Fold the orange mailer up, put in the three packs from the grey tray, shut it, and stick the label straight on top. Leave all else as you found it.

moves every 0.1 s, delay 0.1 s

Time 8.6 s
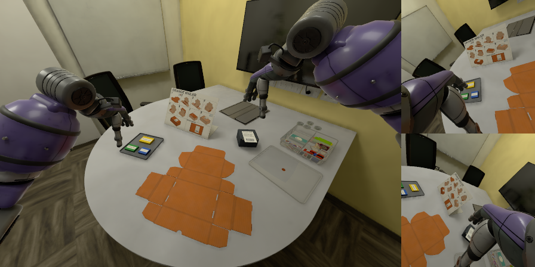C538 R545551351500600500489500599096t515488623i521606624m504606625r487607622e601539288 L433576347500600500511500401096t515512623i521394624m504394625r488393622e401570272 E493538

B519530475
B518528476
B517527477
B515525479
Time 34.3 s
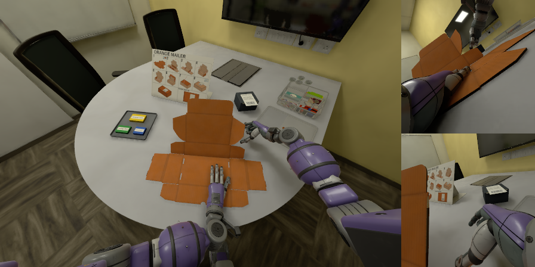C553 R554638355430571507510500600051t515502624i515592625m506543575r490540566e591594255 L521670297507588547491547412030t557397574i526356597m504347602r482355597e448609235 E494552

R500502500 Lt502501501r501504504
R500502482499500499500 Lt501501501
R499503460499500497500
R499505446499500496500 Lt501502501i501502502
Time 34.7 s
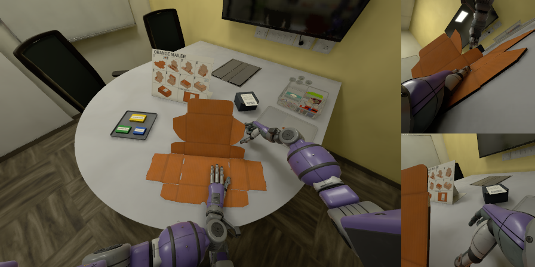C553 R554639350431572506510501600050t515502625i515592625m506543575r490540566e594594247 L521670297507588547491547412030t557397574i527356597m504347602r482355597e448609235 E494552

R497509445499500497500 Lt500501501
R494522452499499498500t495489499
R492533463t490488499 Lt501501501
R492518471501500503500t491496499
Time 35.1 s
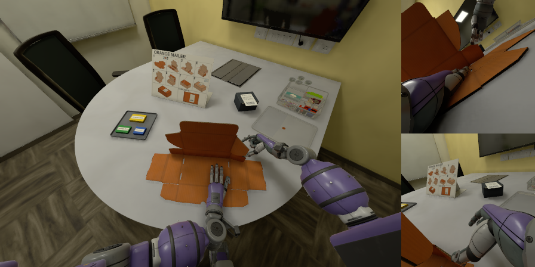C552 R553643330434575505510501600051t518502624i515592625m506543575r490540566e598593231 L521670298508588547491547412030t555396574i527356597m504347602r482355597e448609235 E494552

R493498470501500507500t498500500 Li500502502
R487487471501500509500t501502500 Lt503501501
R479486476501500510500
R470489485500500507500 Lr501505505
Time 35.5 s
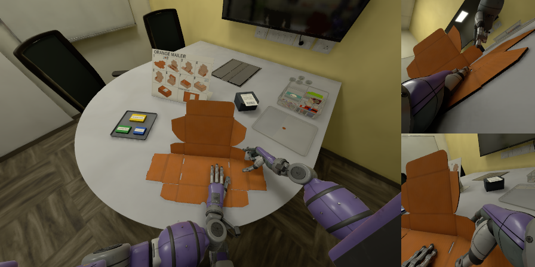C553 R549643320428569507510500600053t514500624i515593625m506543575r490540566e599591222 L521670297507588547491547412029t555396574i527357597m504347602r482355597e448609235 E494552

R464492494
R462498506i500498501 Li500502503m501504505
R465504514 Lr501505506
R475508517i501498501 Lt500501501
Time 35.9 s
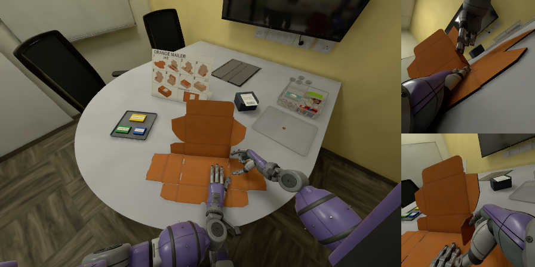C553 R536639316424565507510501599051t515501624i514593625m506543575r490540566e593595219 L521670297507588547491547412030t557396574i527356597m504347602r482355597e448609235 E494552

R486509514 Li501502502
R492509512i501500500 Li501501501
R496508511 Lt501501501r501505505
R507498498i500501499 Lt501501501i500502502m501503504
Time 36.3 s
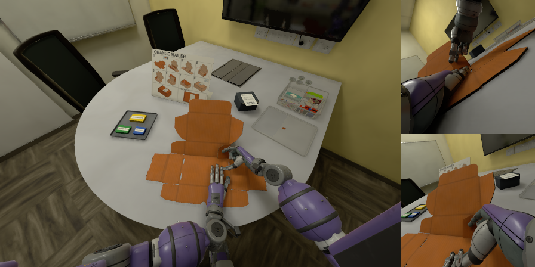C553 R528642322424565507510501600050t515501624i515590626m506543575r490540566e586600225 L521670297507588547491547412029t554396574i527357597m504347602r482355598e448609235 E494552

R523485481i500502499e519485479 L498513499
R539484481e531476479 L498505499498500503500m501504505
R548492494e534474494 L498495499498499503500m500507507
R539496501 L499485499m500507507
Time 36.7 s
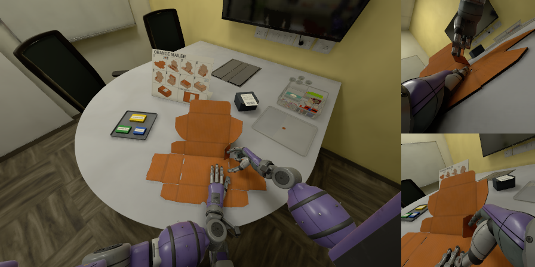C553 R538638318424565507510501599051t515501624i515592625m506543575r490540566e596593220 L521670297506588546491547412029t555396575i527357597m505347603r483356598e448609235 E494552

R521495496 L498477499t501500500i499500500r500503504
R508495489 L492470497495502501500i500499499m500497496r499497498
R505495488 L485464494489505502500i500498498m499494493r499496496e467495504
R505495489 L480461494486509503500r499497496e461492510
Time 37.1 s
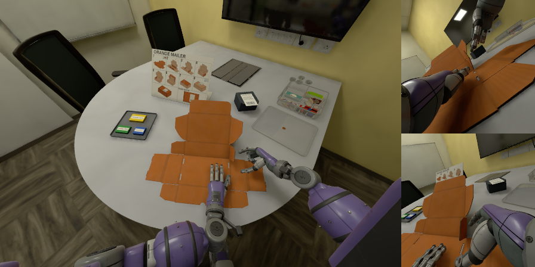C553 R547636315424565507510501600051t515501624i515592625m506543575r490540566e601588217 L518660296505591541489542410028t556397575i527357598m505351607r483357600e440608234 E494552

R506495489 L479461495486511503500r500500499e463489513
R506494489 L479463498487512503500m500499499r500501500e466487516
R506495489 L479466501489512503500r500497496e468484521
R506495489 L479471505490513503500
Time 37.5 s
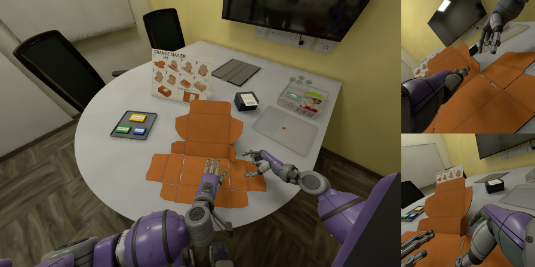C553 R549633310424565507510501600051t515501624i515592625m506543575r490540566e603585213 L510644294506597523473524407030t556396575i527356597m504347602r483360604e425603241 E494552

R506495489 L479473508491515503500
R506495490 L479474510492515503500
R506495490 L479474510492515503500
R504496493 L486482507494510502500
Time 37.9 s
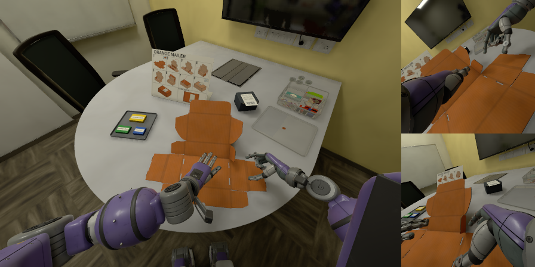C553 R552631306424565507510501600051t515501624i515592625m506543575r490540566e604581209 L501633296505599510454511412030t556396575i527356597m504347602r483358602e413593251 E494552

L494492503
hold
L500501499500500500500
hold
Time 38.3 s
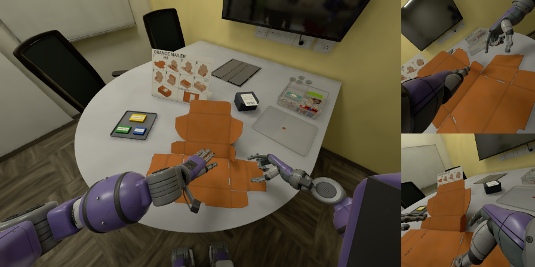C553 R553630305424565507510501600051t515501624i515592625m506543575r490540566e605580208 L498629297504600506448507415030t556396575i527356597m504347602r483358602e411591253 E494552

hold
R500500499
hold
R500500499
hold
L500501500
hold
B497500497
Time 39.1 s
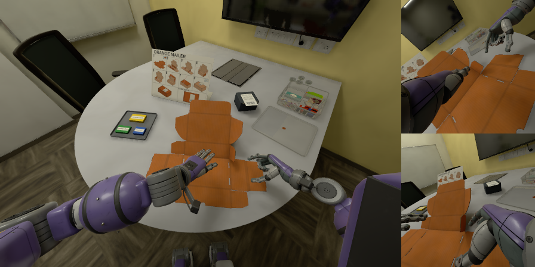C553 R553630305424565507510501600051t515501624i515592625m506543575r490540566e605580207 L498630297504600506448507415030t556396575i527356597m504347602r483358602e411591253 E494552

B486500484
B471501466
B459502452
B455503449
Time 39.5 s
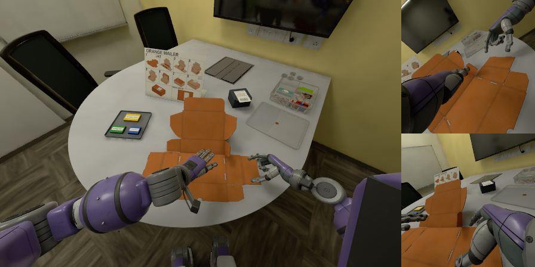C553 R552631304424565507510501600051t515501624i515592625m506543575r490540566e605580207 L498630297504600506448507415030t556396575i527356597m504347602r483358602e411591252 E494552

B464502460
R499501502 B481501479
R499502504500500500500 L499502504499500500500
L500502504
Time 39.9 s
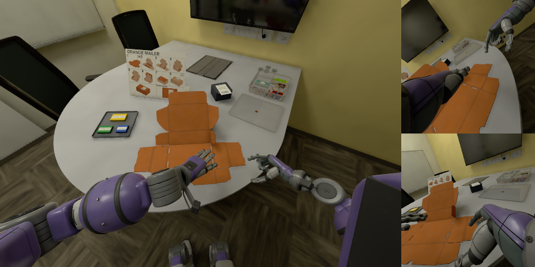C552 R553630305424565507510500600051t515501624i515592625m506543575r490540566e604580208 L498630298504600506448507415030t556396575i527356597m504347602r483358602e411591254 E494552

hold
hold
hold
hold
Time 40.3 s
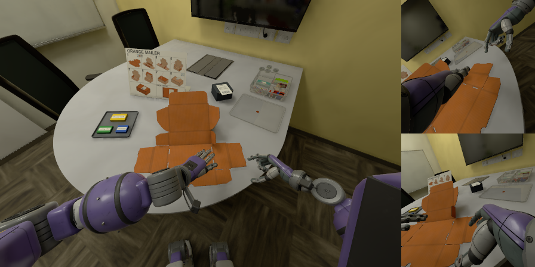C553 R552630305424565507510500600051t515501624i515592625m506543575r490540566e604581208 L498630297504600506448507415030t556396575i527356597m504347602r483358602e411591253 E494552

hold
Lt501500500i500501501
Lt515513507i497508508m499514512r500501500
Lt522540525i493517516m499560524r501536518
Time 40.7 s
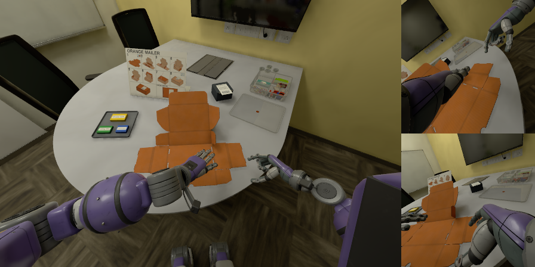C553 R552631305424565507510500600051t515501624i515592625m506543575r490540566e604580207 L498630297504600506448507415030t558397575i527357598m504348603r483359602e411591253 E494552

Lt506569541i490525520m501597498r505583506
Lt466587542i492525517m503585460r507591469
Lt444575524i496516509m502544454r505556445
Lt452545507i499512506
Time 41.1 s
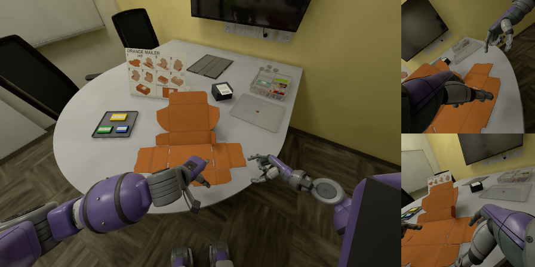C553 R552631305424565507510500600051t515501624i515592625m506543575r490540566e604580207 L498630297504600506448507415055t542490626i516387621m506454584r490458582e411591253 E494552

Lt478521498i499507503m500502493
Lt493509498m500500495
R496501501499499497500t500503498i499494493 L498501505500502500500t495496500i500505502
R485503505497496491500t501508492i500488485 L493503519499507501500t495489501i500509502m500500498
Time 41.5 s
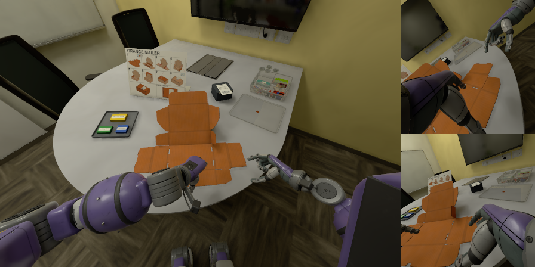C553 R552631305424565507510501600051t515502624i515591625m506543575r490540566e604580207 L498630297504600506447507415071t519511624i515395624m506456575r490460566e411591253 E494552

R476505509495494485500t501513483i501488484 L488504532499512502500t497493500i500511501
R473506511494494481500t501510486i501497493 L485505538499514501500t499496500i500506500
R473506511494495480500t499504492i500497497 L485505538499514501500t500497500i500504500
R473506511494494481500t499500501i500499500 L485505537499514501500t500494501i500504501m500500499r500500499
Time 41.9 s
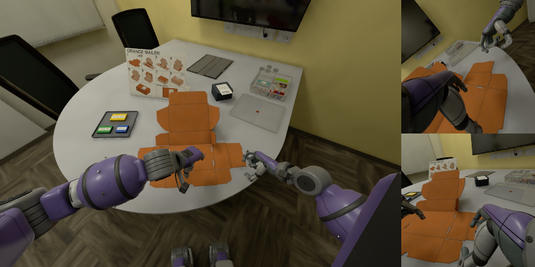C553 R544633307440580496503507600031t516515608i516579610m506543575r490540566e603585215 L494632309502600504434505425055t515501624i515406625m506456575r490460566e408585259 E494552

R473506510494494481500t500504501i501494497m500500498r500500498 L486504536499514501500t500499500i500501500m500501500
R472507510494494481500t500502498i500499499m500500499r499500500 L486505537498514501500t500498500i500503500
R472507509495494481500t501505497i501497498r500500499 L486505537498514501500t500492500i500509500m500500498r500500498
R472507505497493482500t500500498i500502500m500500501r500500501 L486505536499514502500t500501500i500499500m500499500r500500501
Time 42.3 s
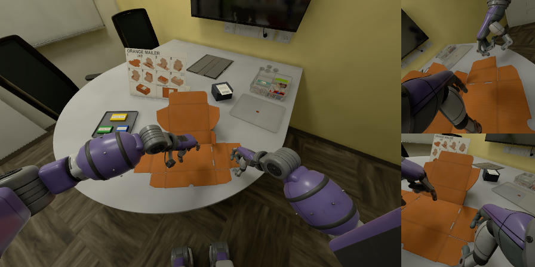C553 R532637312466593484497516599026t516518607i516575607m506543573r490540565e592597233 L487634326501600501419501441046t515495625i515412626m506457574r490460565e407574270 E494552

R469506498501493484500 L486504537499514502500r500500501
R466506488507494487500t500498500 L487504536499514501500m500500501
R463506480512494489500 L487504536499514501500
R461506474516493490500 L486505536499514501500
